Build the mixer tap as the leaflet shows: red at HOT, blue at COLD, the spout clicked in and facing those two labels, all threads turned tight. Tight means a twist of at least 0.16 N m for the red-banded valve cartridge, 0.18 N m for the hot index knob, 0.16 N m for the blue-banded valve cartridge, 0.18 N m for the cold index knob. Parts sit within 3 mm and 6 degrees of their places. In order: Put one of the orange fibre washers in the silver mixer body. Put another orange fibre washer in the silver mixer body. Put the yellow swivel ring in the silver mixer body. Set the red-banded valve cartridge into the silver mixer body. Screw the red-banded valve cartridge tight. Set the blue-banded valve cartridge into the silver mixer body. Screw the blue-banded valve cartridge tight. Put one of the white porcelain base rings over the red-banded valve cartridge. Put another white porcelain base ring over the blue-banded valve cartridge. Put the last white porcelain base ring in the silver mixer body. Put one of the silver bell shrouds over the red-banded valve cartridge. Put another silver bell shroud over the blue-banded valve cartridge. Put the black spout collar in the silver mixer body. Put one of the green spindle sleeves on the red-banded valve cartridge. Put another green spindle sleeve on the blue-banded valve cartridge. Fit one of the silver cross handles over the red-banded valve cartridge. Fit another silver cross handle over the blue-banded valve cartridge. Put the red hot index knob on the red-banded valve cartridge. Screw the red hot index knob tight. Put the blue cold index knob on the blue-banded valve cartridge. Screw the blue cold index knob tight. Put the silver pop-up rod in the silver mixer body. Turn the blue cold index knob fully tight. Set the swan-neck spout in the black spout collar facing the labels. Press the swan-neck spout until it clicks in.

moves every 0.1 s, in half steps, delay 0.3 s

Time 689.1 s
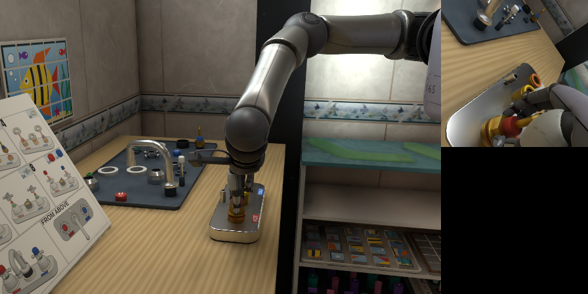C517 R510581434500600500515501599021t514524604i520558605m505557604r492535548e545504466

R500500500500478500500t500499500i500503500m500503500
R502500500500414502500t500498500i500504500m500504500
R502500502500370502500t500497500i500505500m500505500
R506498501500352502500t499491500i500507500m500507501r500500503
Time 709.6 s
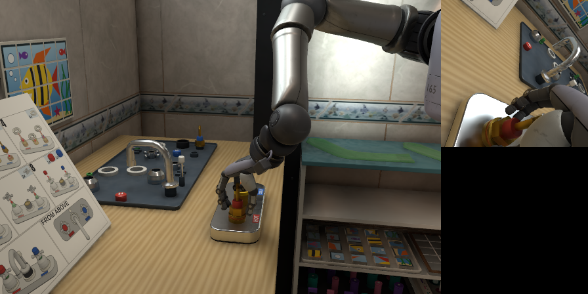C517 R510582434500600500420500560041t512513604i520566606m505567605r492534554e544489476

R502498500500508500500t500510500i499491500m500492500
R500498498500520500500t500512500i499488500m500488500
R500500498500526500500t500512500i500488500m500488500
Rt500503499i500497499m500498499
R502500498500512500500t502514496i499494498m500494497r500500498
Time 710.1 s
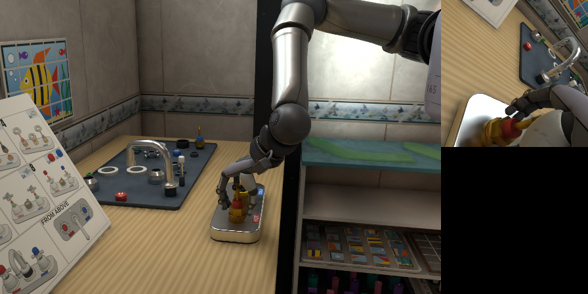C517 R510582434500600500421500561033t513516604i520562606m505562605r492534555e544489476

Rt504527490i498489496m499488494
R502498498500514500500t505531487i498486495m499485493r500500497
R502498500500532500500t505529488
R502498500500552500500t505530487i498484494m500483493r500500498
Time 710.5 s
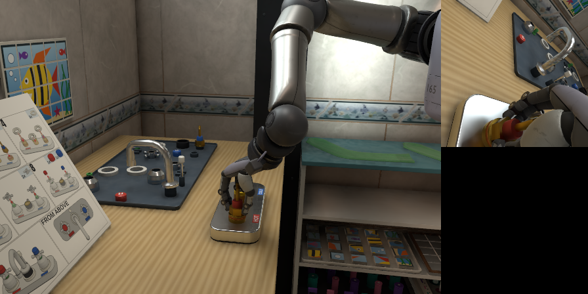C517 R510582434501600500428501569023t512522604i520556605m505558605r492534554e544490474

R502498500500566500500m500484494r500500498
R504498497500572500500t504524491i498487496m500488496r500500498
R504498497500572500500t505523492i498488497r500500498
R504498497500572500500t505521493m500489496r500500498
